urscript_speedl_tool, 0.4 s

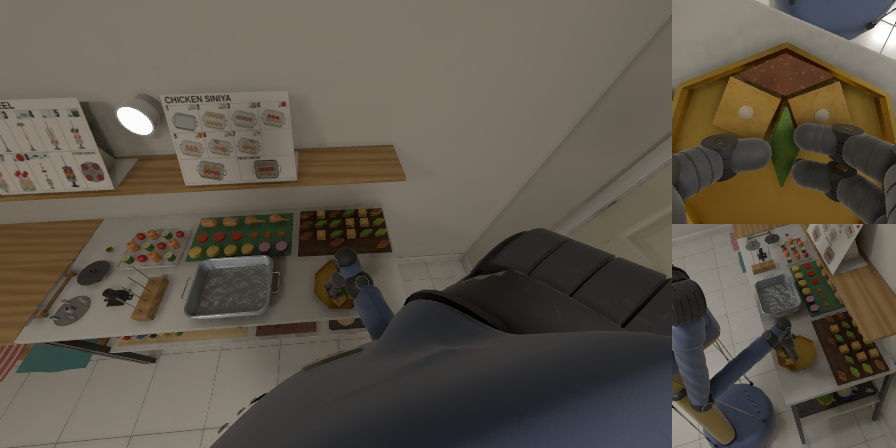R 32 914 368, 0 100 0, -93 0 -37, 16, tips 0 -21 158, 15 17 160, -15 17 160. Base. Head -29 52. Camera 949, 0 78 62, 100 0 0

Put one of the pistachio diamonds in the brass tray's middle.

speedl(in_tool([0.000, -0.001, -0.009, 0.00, 0.00, 0.00]), a=5)
rq_move(217)
set_thumb([0.000, -0.021, 0.006])
set_index([0.000, 0.020, 0.003])
set_middle([0.000, 0.019, 0.005])
set_base([0.000, 0.000, 0.000])
set_head([0.00, 0.00])
